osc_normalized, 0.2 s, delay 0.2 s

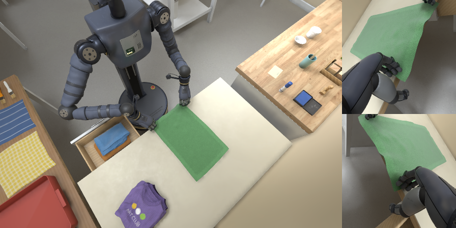R 425 -167 818, -4 -3 -100, 81 58 -5, 46, tips 15 17 125, 21 77 125, 4 78 125, -13 78 122, -28 80 109. L 431 115 818, -4 3 -100, -80 59 5, 46, tips 15 -16 124, 21 -77 125, 5 -77 125, -12 -78 121, -28 -79 109. Base. Camera 785 -292 1839, -29 26 -92, 64 77 2

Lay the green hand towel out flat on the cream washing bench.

[0.000, 0.000, 0.000, 0.000, 0.000, 0.000, 0.05, 0.000, 0.000, 0.000, 0.000, 0.000, 0.000, 0.000, 0.000, 0.000, 0.000, 0.000, 0.000, 0.000, 0.000, 0.000, 0.000, 0.000, 0.000, 0.000, 0.000, 0.000, 0.04, 0.000, 0.000, 0.000, -0.001, -0.007, 0.005, 0.000, 0.000, 0.000, 0.000, 0.000, 0.000, 0.000, 0.000, 0.000, 0.000, 0.000, 0.000]
